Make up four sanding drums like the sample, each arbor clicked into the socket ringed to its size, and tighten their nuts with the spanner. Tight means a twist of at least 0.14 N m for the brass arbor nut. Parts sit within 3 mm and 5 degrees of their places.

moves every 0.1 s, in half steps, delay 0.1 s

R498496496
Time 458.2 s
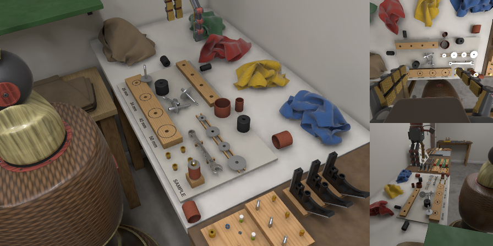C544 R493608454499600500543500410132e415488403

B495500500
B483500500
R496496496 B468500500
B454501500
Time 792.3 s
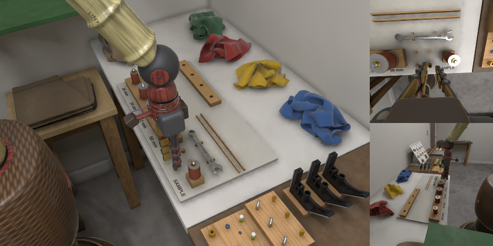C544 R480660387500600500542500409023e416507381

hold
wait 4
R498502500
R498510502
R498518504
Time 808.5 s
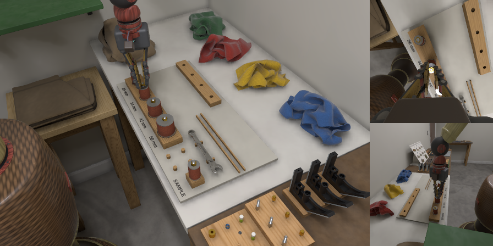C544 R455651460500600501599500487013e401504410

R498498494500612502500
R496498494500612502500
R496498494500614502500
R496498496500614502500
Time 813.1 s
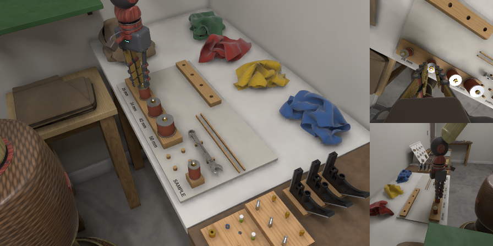C544 R454651459499600500589501453021e401505410

R500496498500388500500
R500498498500388498500
R498498498500388498500
R498496496500388500500
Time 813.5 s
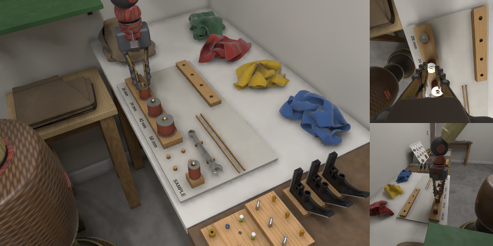C544 R454651459499600500590500543021e401505410

R500496496500388500500
R500496498500390498500
R498498498500404498500
R498496498500422500489
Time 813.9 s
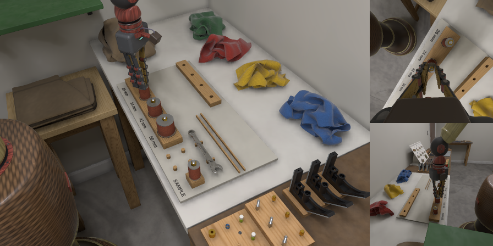C544 R454651459499600500540500592021e401505410

R498496496500456500500
R500496498500484500500
hold
hold
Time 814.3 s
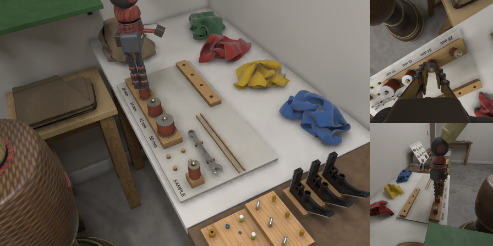C544 R454651459499600500504500600018e401505411

hold
hold
hold
hold
R498498496500546500500
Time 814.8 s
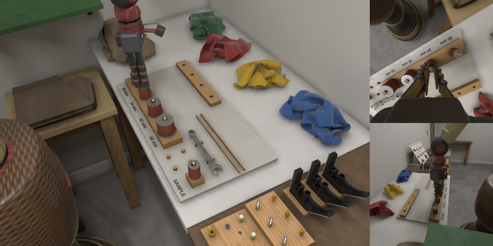C544 R454651460499600500504500600012e401505411

R498498496500592500500
R498498496500612500500
R498498496500612500500
R498498496500612502500
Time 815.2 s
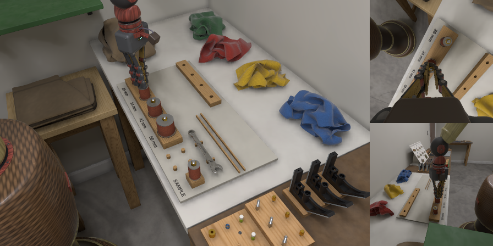C544 R455651460500600500562500578012e401505411

R498498496502612502500
R498498496500614500500
R496498496500614500500
R498498496500612502500
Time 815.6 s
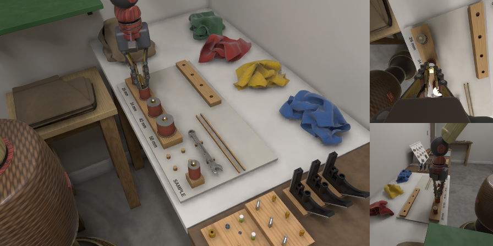C544 R455651459500600500600500507012e401505410

R498498496500612502500
R498498496500612502500
R496498496500612500500
R498498496500612500500
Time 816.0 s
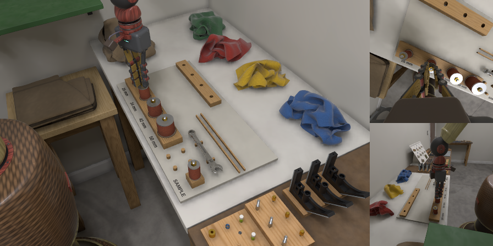C544 R455651459500600500565500424012e401505410

R498498496502612502500
R498498496502612502500
R498498498500612500500
R498498498500612500500
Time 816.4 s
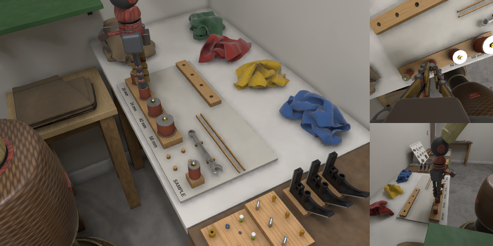C544 R454651459500600501499501400012e401505410

R498498498500612500500
R498498496502614502500
R498498496502614502500
R498498496500612500500
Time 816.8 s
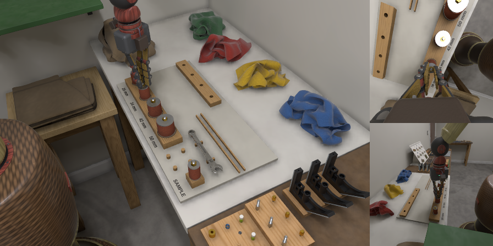C544 R454651459500600501419500442012e401505410

R498498496500612500500
R498498496500612500500
R498498496500610502500
R498498496500596502500
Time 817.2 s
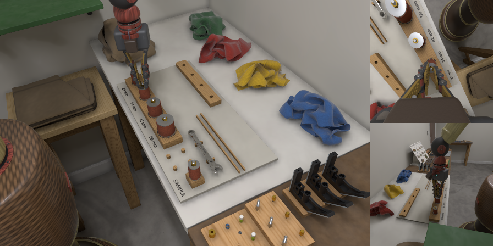C544 R454651459500600500400500510012e401505410

R498498496500576500508
R498498496500544500500
R498498496500516500500
hold
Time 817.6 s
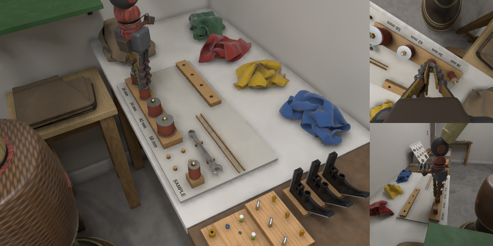C544 R454651460500600500416500554012e401505410

hold
hold
hold
hold
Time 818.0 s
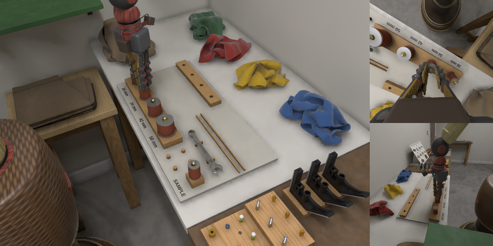C544 R454652459500600500416500554020e401505411

R500496498
R500496498500492500500
R500496498500454500500
R500496498500412500500
R498496496500392500500
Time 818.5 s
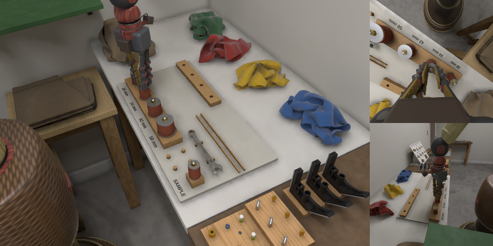C544 R454652459500600500409500541020e401505411

R498496496500388500500
R498498496500388500500e508500506
R500498498500388498500
R500496498500388498500
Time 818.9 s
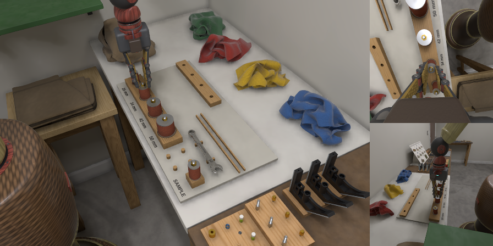C544 R454652459500600500412500453020e402504411

R498496498500388500500
R498496498500388500500
R500498498500388500500
R500498496500388500500
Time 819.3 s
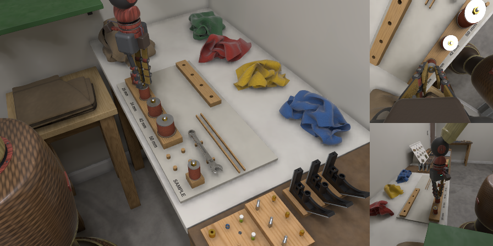C544 R454652459500600500474500403020e402504411

R500496496500388500500
R498496498500388500500
R498496498500388500500
R500496498500386498500
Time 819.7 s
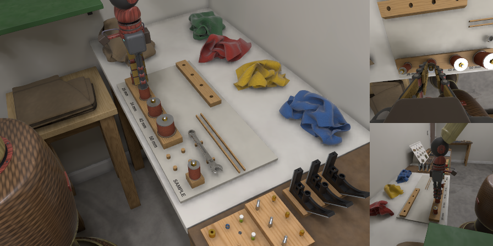C544 R454652459499600500545501411020e402504411

R500496496500386498500
R498498496500388500500
R498498498500388500500
R500496498500388500500
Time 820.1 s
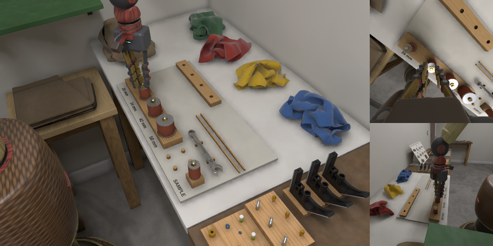C544 R454652459499600500596501473020e402504411

R500496498500388498500
R500496496500388498500
R498498496500388500500
R498496498500388500500
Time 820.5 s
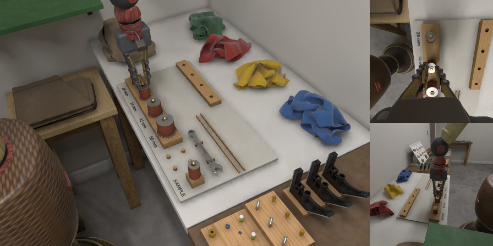C544 R454652459499600500585500552020e402504411

R500496498500390498500
R498496498500404498500
R498498498500424500490
R500496498500456500500
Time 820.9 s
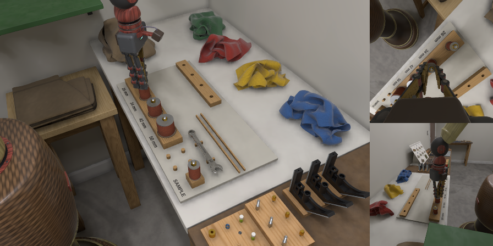C544 R454652459500600500517500599020e402505411

R500496496500484500500
hold
hold
hold
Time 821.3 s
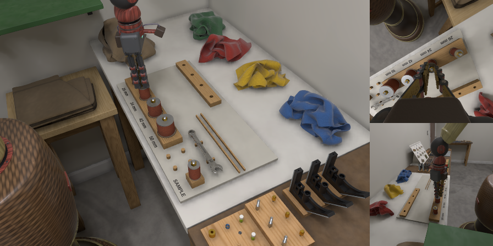C544 R454652459500600500504500600013e402504411

hold
R498498496500500500497
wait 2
R498498496500548500500
R498498496500594500500
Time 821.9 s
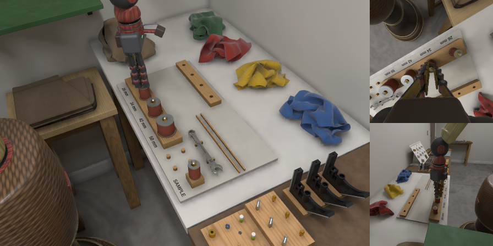C544 R454652460500600500503500600012e402504411

R498498496500612502500
R498498496500612502500
R498498496500612500500
R498498496500612500500
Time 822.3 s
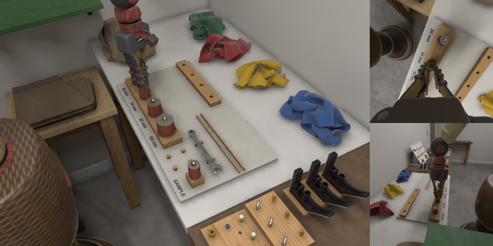C544 R455652460499600500577500564012e402504411

R498498496500612502500
R498498496500612502500
R498498496500614502500
R496498496502614500500
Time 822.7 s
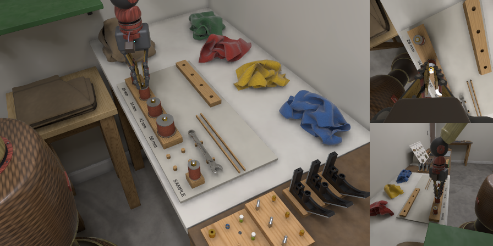C544 R455652459499600500600501497012e402505411

R496498496502612500500
R498498496500612502500
R498498496500612502500
R498498496500612502500
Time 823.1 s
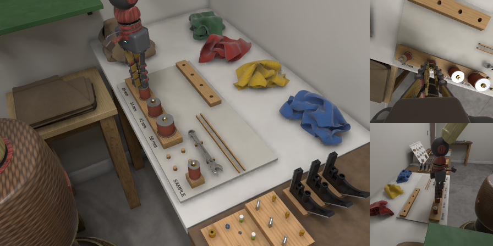C544 R455652459500600500565500424012e402504411

R498498496502612502500
R498498498502612502500
R498498498500612500500
R498498498500614500500
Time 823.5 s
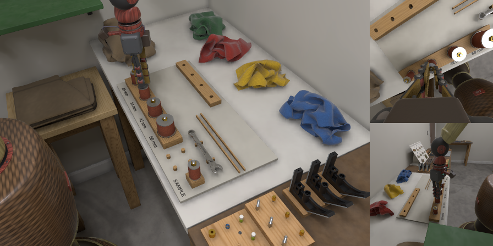C544 R454652459500600501478501402012e402504411

R498498498500614502500
R498498496502612502500
R498498496500612500500
R498498496500612500500
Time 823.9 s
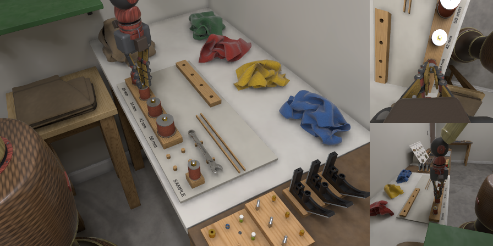C544 R454652459500600500419500442012e402504411

R498498496500612500500
R498498496502610500500
R498498496500596500500
R500498496500576502508
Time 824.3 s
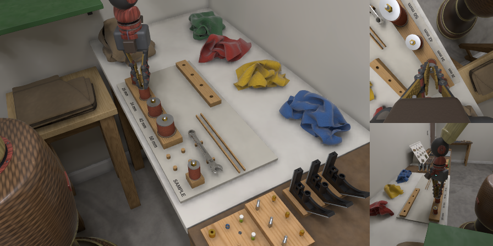C544 R454652459500600500404500528012e402504411

R498498496500544502500
R498498496500516500500
hold
hold
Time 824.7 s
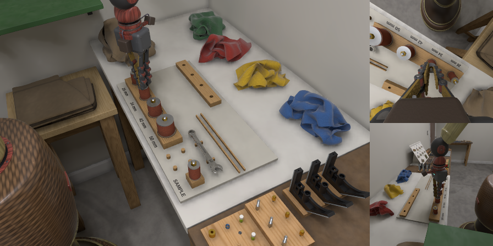C544 R454652459500600500416500554014e402505411

hold
hold
R500496498
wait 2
R500496498500454500500
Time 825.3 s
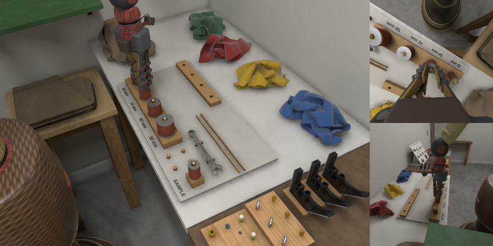C544 R454652459500600500415500553020e402505411

R500496498500408500500
R500496498500390500500
R498498496500388500500
R498498496500388500500
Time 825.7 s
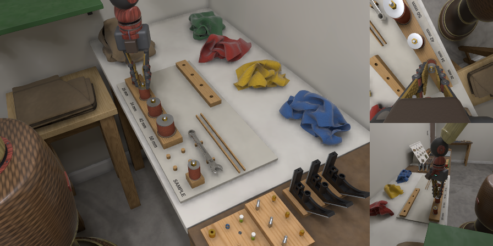C544 R454652459500600500402500482020e402505411

R498496496500388500500
R500496498502388500500
R500496498502388500500
R500496496500388498500
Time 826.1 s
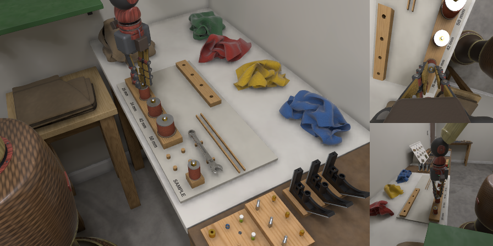C544 R454652459499600501446500416020e402505411

R498496498500388498500
R498498498500388500500
R498498498500388500500
R500496496500388498500
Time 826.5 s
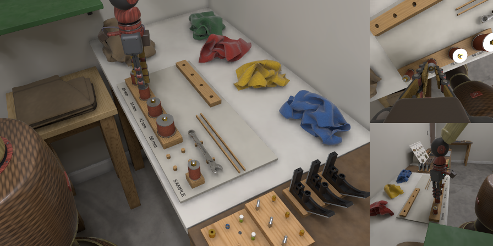C544 R454652459499600500515501401020e402505411

R500496496500386498500
R498496498500386500500
R498496498500388500500
R500498498500388498500
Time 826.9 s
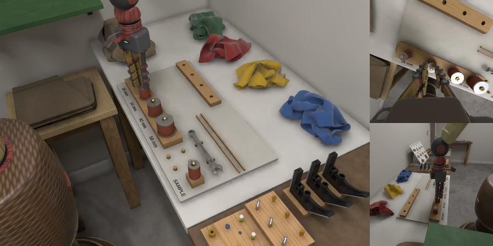C544 R454652459499600500583501445020e402505411

R500498496500388498500
R498496496500388500500
R498496498500388500500
R500496498500388498500
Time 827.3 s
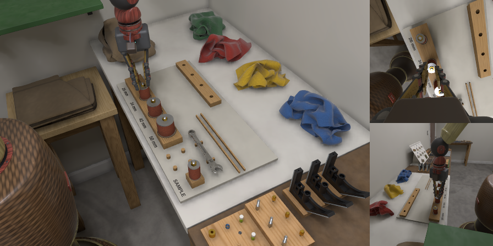C544 R454652459499600500597501524020e402505411

R500498498500388498500
R498496498500388498500
R498496498500390500500
R498496496500404500500
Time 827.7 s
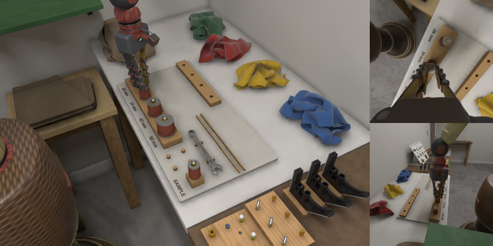C544 R454652459499600500539500592020e402505411

R500498496500424500489
R500498496500456500500
R500496498500484500500
R498496498
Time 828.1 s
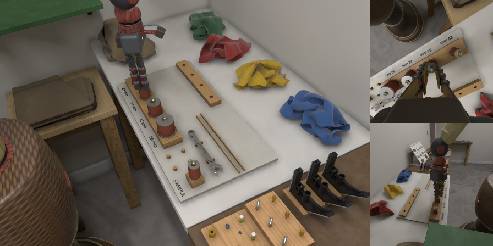C544 R454652459499600500504500600020e402505411

hold
hold
hold
hold
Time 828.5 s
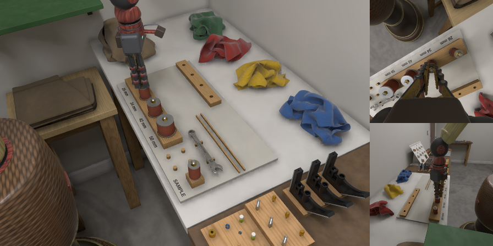C544 R454652459499600500504500600013e402505411

hold
hold
R498496496500544500500
R498496496500586500500
R498496496500604500500
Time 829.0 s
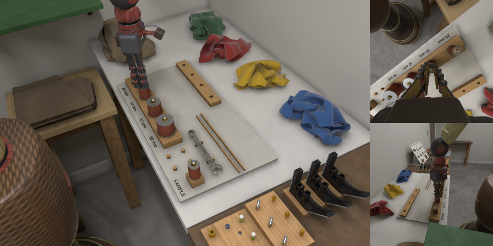C544 R454652460499600500534500594012e402505411

R498496496500608500500
R498498496500608500500
R498498496500608502500
R498498496500608502500
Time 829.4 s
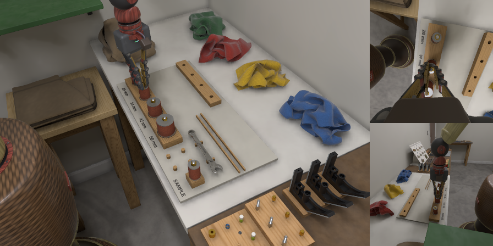C544 R454652460500600500590500543012e402505411

R498498496500608502500
R498498496500608500500
R498498494500608500500
R498498496500606502500
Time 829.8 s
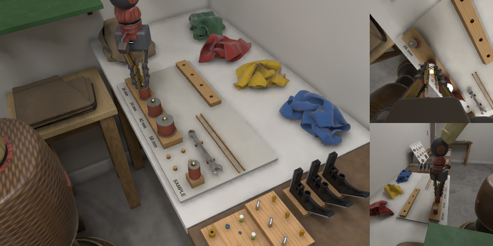C544 R455652460500600500594500467012e402505411

R498498496500606502500
R498498496500608500500
R496498496500606500500
R498498496502592500500
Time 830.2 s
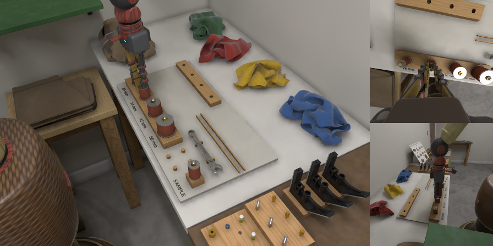C544 R455652460500600500552500415012e402505411

R498498496502576502500
R498498496500560502500
R498498496500550500500
R496498496500544500500
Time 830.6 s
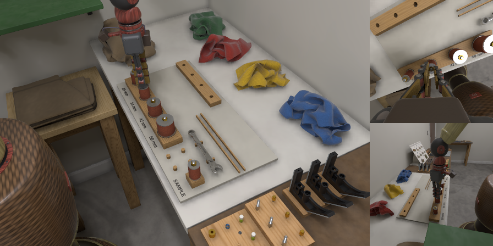C544 R455652459499600500503500400012e402505411

R498498496500542500500
R498496496500542502500
R498496496500542500500
R498496496500542500500
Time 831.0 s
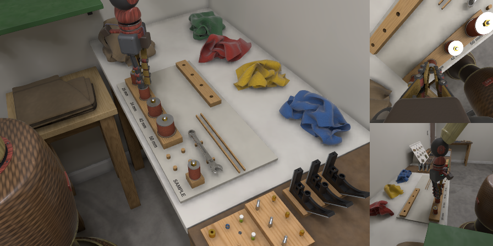C544 R455652459500600500467500405012e402505411

R498496496500540500500
R498496496500532500500
R498496498500520500500
R498496498500514500500
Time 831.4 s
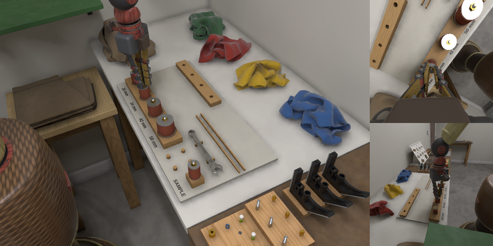C544 R454652459500600500447500415012e402505411

R498496498500514500500
R500496498500514500500
R500496498500514500500
R500496498502514500500
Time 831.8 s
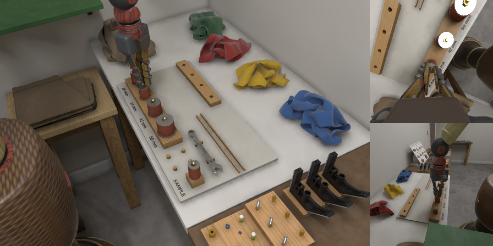C544 R454652459500600500439500420012e402505411

R500496498500498500500
hold
hold
hold
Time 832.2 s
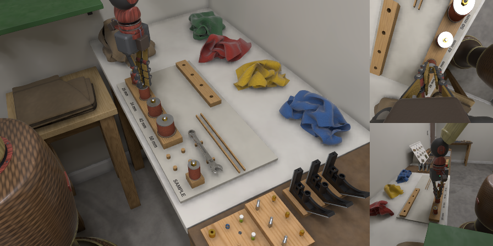C544 R454652459500600500439499421012e402505411

hold
R498496498500500500512
hold
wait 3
R500498496
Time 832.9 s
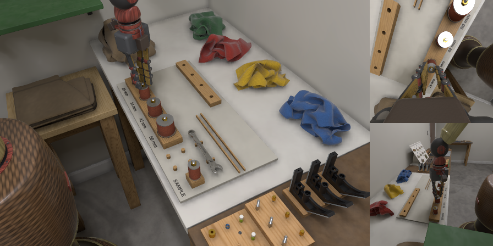C544 R454652459500600499439499421024e402505411

hold
hold
hold
R498484496502498500500
R502470492500492500503
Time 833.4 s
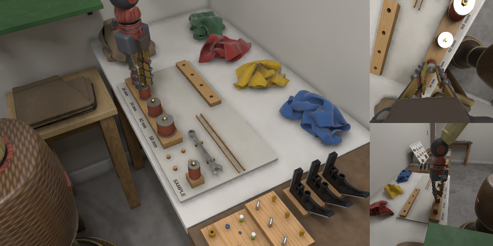C544 R454652459500600499439499421024e402505411

R518460472500470498500
R534462452500444500500
R544476436500424500500
R552490428498414500500
